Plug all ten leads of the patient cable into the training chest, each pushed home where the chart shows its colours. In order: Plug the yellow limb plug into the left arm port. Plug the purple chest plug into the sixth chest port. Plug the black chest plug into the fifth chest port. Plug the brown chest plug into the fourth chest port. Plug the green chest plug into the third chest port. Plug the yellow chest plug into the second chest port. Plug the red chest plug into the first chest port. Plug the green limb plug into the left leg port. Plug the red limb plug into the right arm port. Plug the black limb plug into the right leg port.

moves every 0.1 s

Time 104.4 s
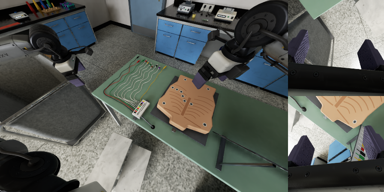C556 R556564313497599510594500534094e595538239 L420585340508599507527505404094e353543285

L500500500500500500460
R512493494501502500500 L500500500500500500460
R529481485503504500500 L500500500500500500460
R545470477505506501500
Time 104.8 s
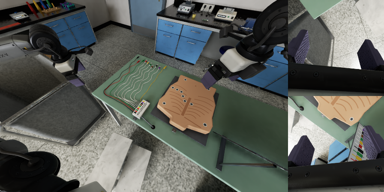C556 R564559309497599513595499531094e598537235 L420585340508599507527505404089e353543285

R553466473506507501500
R555464472506508501500 L500500500500500500460
R554465472506508501500 L500500500500500500460
R554465472506507501500 L500500500500500500460
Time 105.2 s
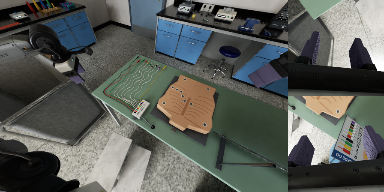C556 R586544298497598522598498520094e608534219 L420585340508599507527505404053e353543285

R554465472506507501500 L500500500500500500463
R554464472506508501500
R554464472506508501500
R555465472506508500500
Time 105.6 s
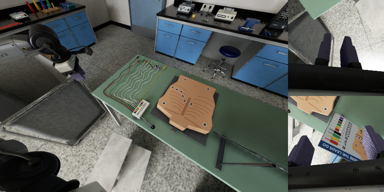C556 R609529286498595531600499509094e612531206 L420585340508599507527505404020e353543285

R555465472506507500500e502489477
R554465472506507501500e499487481
R553465473506508501500
R548470476506507500500
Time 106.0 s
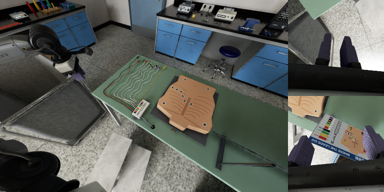C556 R631515275500592539600500499094e612527198 L420585340508599507527505404020e353543285

R540474480505506500500
R526483487503504500500
R511492495
hold
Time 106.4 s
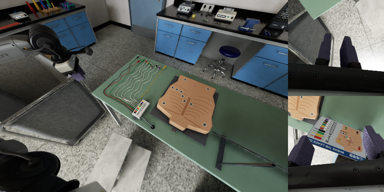C556 R640509270502591542600500494094e610523198 L420585340508599507527505404020e353543285

hold
hold
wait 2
R500500501
hold
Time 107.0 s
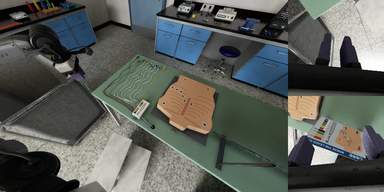C556 R640509270502591542600500494094e610523198 L420585340508599507527505404020e353543285

hold
hold
L500500501
L500501504501499499500
L499502509502497497500e499506501
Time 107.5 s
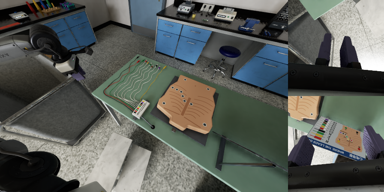C556 R640509270502591542600500494094e610523198 L420585341509599508528505404020e353544285

L498503514503494495500e498510501
L498504521503492492500e498513503
L498505527504490490500e498515504
L497506533506488489500e498519505
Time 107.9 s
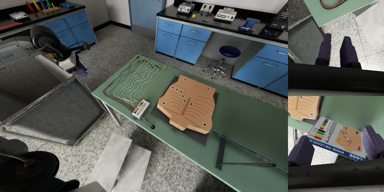C556 R640509270502591542600500494094e610523198 L419587351519597515541506409020e352549286

L496507538507487489500e499522507
L496508542507486488500e501521509
L497510546508485487500e502522510
L497511549509485487500e505524514
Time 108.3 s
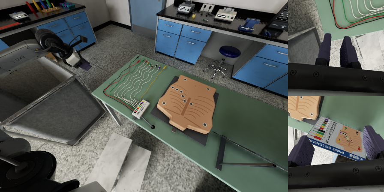C556 R640509270502591542600500494094e610523198 L418590368532590530559506419020e353558290

L498510552509485487500e507523516
L499510554509484488500e509520518
L501509554509483489500e513518520
L503508553509483490500e516516522
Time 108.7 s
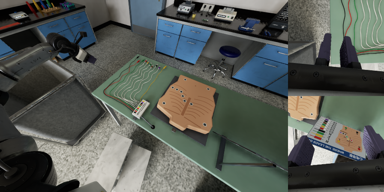C556 R640509270502591542600500494094e610523198 L418594390537580548576503435020e357566298

Re500500499 L506506552509484491500e519512524
L509503549508484492500e520508525
L513497551509484493500e525504528
Re500499498 L516493548509485494500e527499527
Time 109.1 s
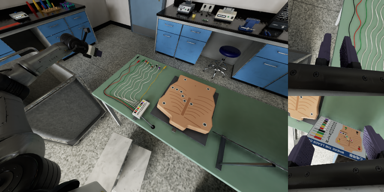C556 R640510270502591542600500494094e610523198 L422596410534570563588500453020e366571308

Re499499499 L515489541509486496500e524494523
L514483535509488496500e525493520
Re499499500 L513479532509489497500e522490518
L512478528509491497500e520487514
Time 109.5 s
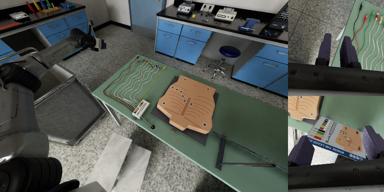C556 R640509270502591542600500494094e610522197 L428588424525560576595500468020e376568317

L510478523508493498500e517486511
L507479518507494498500e514489509
L505482514506495499500e511491506
L505486510505497499500
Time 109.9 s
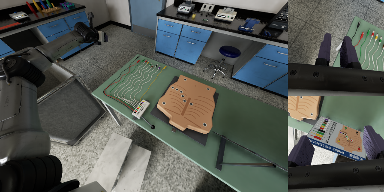C556 R640509270502591542600500494094e610522198 L431580432521552583597500476020e382562321

L503491506
hold
hold
L499500500
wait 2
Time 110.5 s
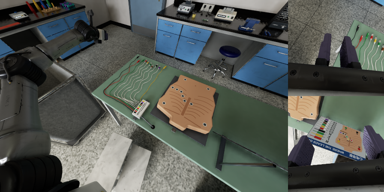C556 R640509270502591542600500494094e610522198 L431578433521550584597500476020e384562322

B500500494
B500500482
B500500466
B500500451
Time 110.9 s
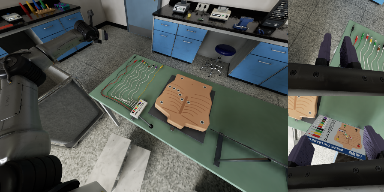C556 R640509270502591542600500494094e610522198 L431578433521550584597500476020e384562322

B500500439
B500500430
B500500426
B500500425
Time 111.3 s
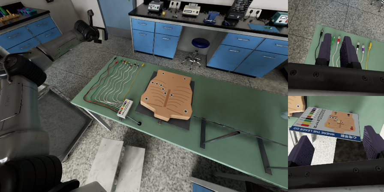C556 R640509270502591542600500494094e610522197 L431578433521550584597500476020e384562322

B500500428
B500500434
B500500443
B500500456
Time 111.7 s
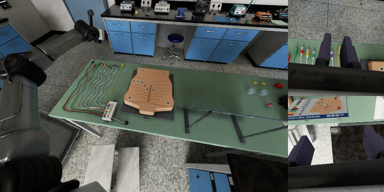C556 R640509270502590542600500494094e610522198 L431578433521550584597500476020e383562322

B500500470
B500500486
hold
hold
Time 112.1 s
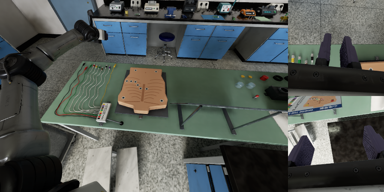C556 R640509270502591542600500494094e610522198 L431578433520550584597500476020e383562322

hold
hold
hold
R500501500 L500501500
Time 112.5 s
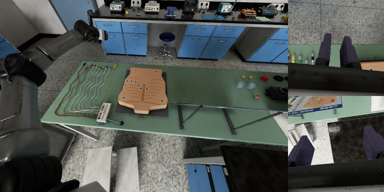C556 R640509270502591542600500494094e610522198 L431578433521550584597500476020e383562322

R500505500e500505500 L500505500e500505500
R500512500e500512500 L500512500e500512500
R500518500e500519500 L500519500e500519500
R500523500e502522498 L500523500e500521500
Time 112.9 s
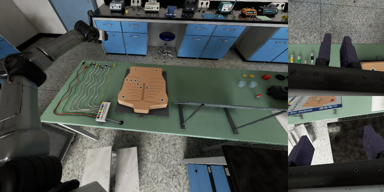C556 R640509270502591542600500494094e610523197 L431579433521550584597500476020e383562322

R500525500e503524497 L500525500e499521500
R500524500e502523498 L500524500e499521500
R500522500e500521500 L500521500e500521500
R500521500e499521500 L500520500e500521500
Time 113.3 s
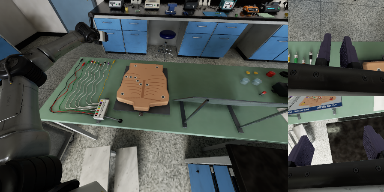C556 R640511270502591542600500494094e611524197 L431580433521550584597500476020e383562322

R500521500e500522500 L500521500e500522500
R499520500e500520500 L500520500e500521500
R500521500e500520500 L500521500e500520500
R500521500e500521500 L500521500e500521500
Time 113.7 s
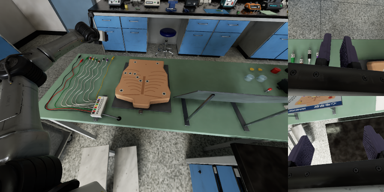C556 R640511270502591542600500494094e611524197 L431580433521550584597500476020e383562322

R500520500e499520501 L500520500e500521500
R500521500e499521501 L500521500e500521500
R500523500e500523500 L500523500e500523500
R500523500e500523500 L500523500e500523500
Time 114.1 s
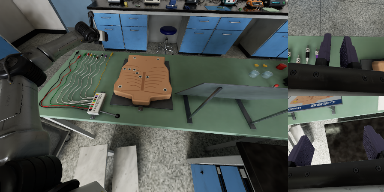C556 R640511270502591542600500494094e611523197 L431580433521550584597500476020e383562322

R500522500e500522500 L500522500e500523500
R500519500e499520502 L500519500e500521500
R500515500e497517504 L500515500e500519500
R500509500e497511503 L500509500e500513500
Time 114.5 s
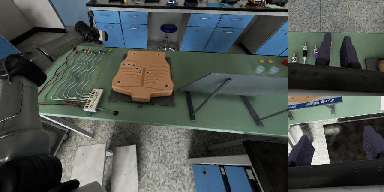C556 R640510270502591542600500494094e610523197 L431579433521550584597500476020e383562322

hold
hold
hold
hold
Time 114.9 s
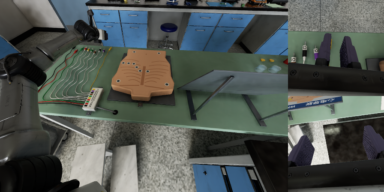C556 R640509270502591542600500494094e610522198 L431578433521550584597500476020e383562322

hold
L499514506
L498527512500499500500
L498538517
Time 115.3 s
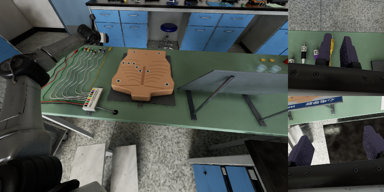C556 R640509270502591542600500494094e610522198 L431585436520550584597500477020e385563323

L499538517
L499533515500499500500
L499524510
L499513506
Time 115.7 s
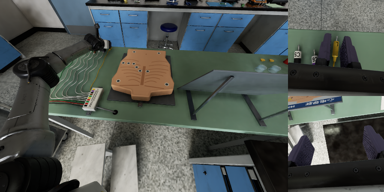C556 R640509270502591542600500494094e610522198 L430598441519550584597500478020e391568326

hold
hold
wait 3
L501502500
L502503500
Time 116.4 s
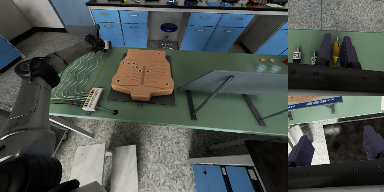C556 R640509270502591542600500494094e610522198 L430599442519550584598500478020e392568327

L502504500
L502504500501501500500
L503504501
L503504501
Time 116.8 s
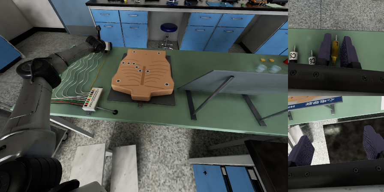C556 R640509270502591542600500494094e610522198 L432600442520550584597500477020e392569327

L502504500
L500504500
L500505500
L500505500
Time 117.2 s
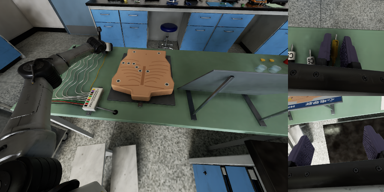C556 R640509270502591542600500494094e610522198 L432602442520550584597500477020e393570327

L500505500
L500506500
L500500500
hold
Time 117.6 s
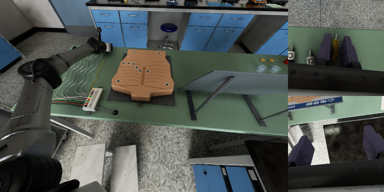C556 R640509270502591542600500494094e610522197 L432602442520550584597500477020e392570327

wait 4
L500501500
L499502500500500500480
hold
hold
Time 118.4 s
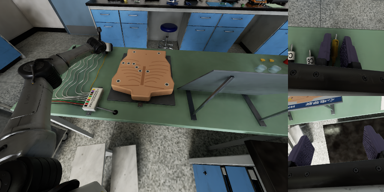C556 R640509270502591542600500494094e610522198 L432602442520550585597500477020e392570327

hold
hold
hold
L500499500
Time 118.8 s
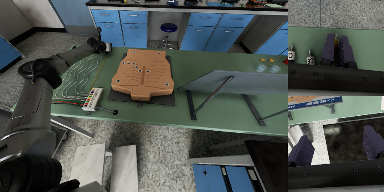C556 R640509270502591542600500494094e610522198 L432602442520550584597500477011e392570327

L500486498
L501468496
L503450492500503502500
L505439486500506506500
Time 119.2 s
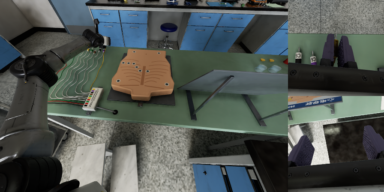C556 R640509270502591542600500494094e610522198 L432587439521550584597502475011e390566326

L510439474501513513500
L514447462502520520500
L517462453503526526500
L519475449503530530500e478488484
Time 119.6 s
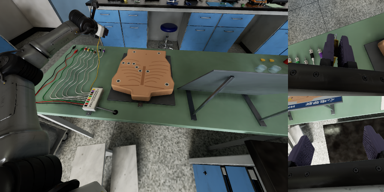C556 R640509270502591542600500494094e610522198 L438568423529555579580531449011e382560321

L519488449502531531500e482492487
L519494449502532531500
L518499449502532531500
L518501448503532531500
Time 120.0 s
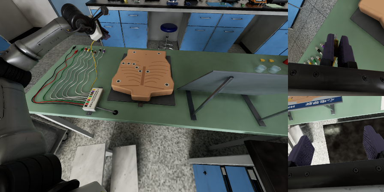C556 R640510270502591542600500494094e610523197 L446566402534566567531559425011e375558316

L517501449503531531500
L517501449503531532500
L517501450502531532500
L517501449502532532500
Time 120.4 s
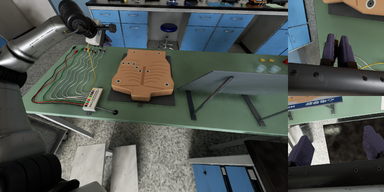C556 R640510270502591542600500494094e610523197 L452566381529578556470563428011e374557314

L516500450502532531500e506488502
L516500450503531531500
L516500450503531532500
L516501450502531532500
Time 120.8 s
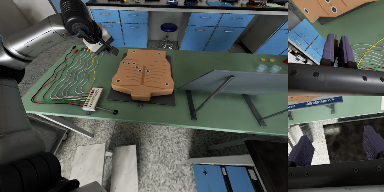C556 R640509270502591542600500494094e610522198 L458565361515585550420540456011e376552315

L516505450502531532500
L515512453502530530500
L512526461502525525500
L508536472501518518500e510499506
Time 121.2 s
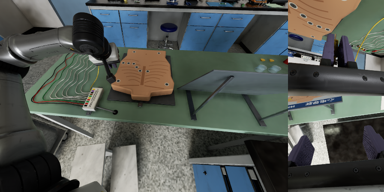C556 R640509270502591542600500494094e610522198 L464572343501587550400506492011e382548319

L505536485500510510500
L502526495
L500514500
hold
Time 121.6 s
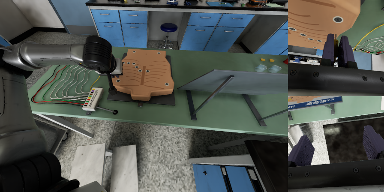C556 R640509270502591542600500494094e610522198 L464581341499587550400500498011e384549320

hold
hold
L500503498
L501506496
L501508494
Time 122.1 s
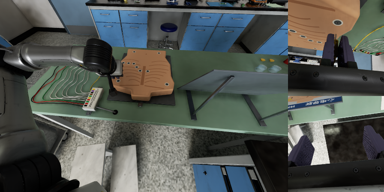C556 R640509270502591542600500494094e610522198 L465582340499587550400500498011e384550320

L501507494
hold
hold
hold
L499501500
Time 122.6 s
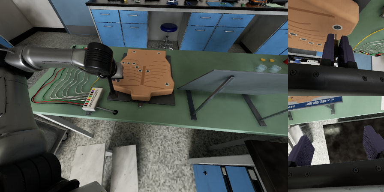C556 R640509270502591542600500494094e610522198 L465584339499587550400500498011e384550320

L499504500
L499506499
L500506499
L500506500
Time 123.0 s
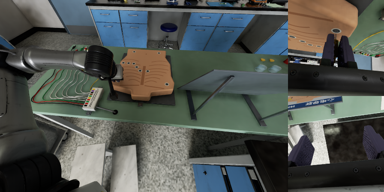C556 R640509270502591542600500494094e610522198 L464586339499587550400500498011e383551320

L500506501
L500506500
L500506500
L500506500
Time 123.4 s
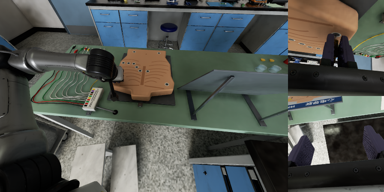C556 R640509270502591542600500494094e610522198 L464588339499587550400500498011e383552320

L500506499
hold
hold
hold
hold
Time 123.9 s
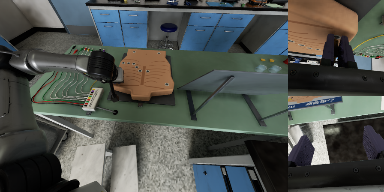C556 R640509270502591542600500494094e610522198 L464589339499586550400500498011e383553320

L500505499
L500508499
L500511498
L500513498
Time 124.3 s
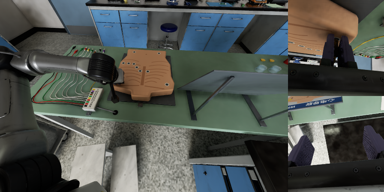C556 R640509270502591542600500494094e610522197 L464591338499586551400500498011e383553320

L500512498
hold
hold
L500506498499500500510
L500502499499500500509
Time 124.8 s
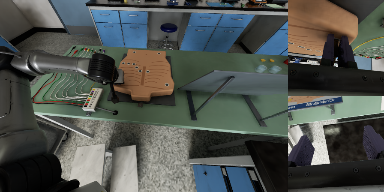C556 R640509270502591542600500494094e610522197 L464591338499586551400500498011e383553320

L500501499
hold
L498498499
L498496499
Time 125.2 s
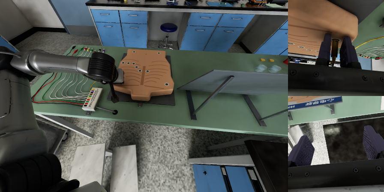C556 R640509270502591542600500494094e610522198 L464590338499587550400500498020e383553320

L499495500
hold
hold
hold
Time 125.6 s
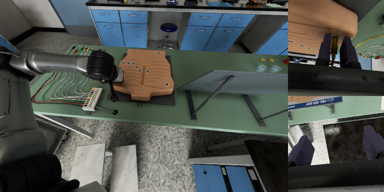C556 R640509270502591542600500494094e610522198 L464589339499587550400500498020e383553320

L501501500
L501501500500500500480
L501500500
hold
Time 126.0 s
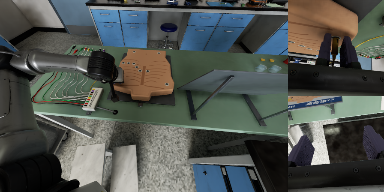C556 R640509270502591542600500494094e610522198 L464589339499587550400500498020e383553320

hold
hold
hold
hold
L500502499
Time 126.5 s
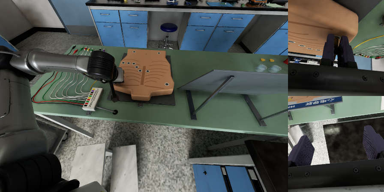C556 R640509270502591542600500494094e610522198 L465589339499587550400500498011e383553320

L500503499
L500504499
L500506499
L500507498
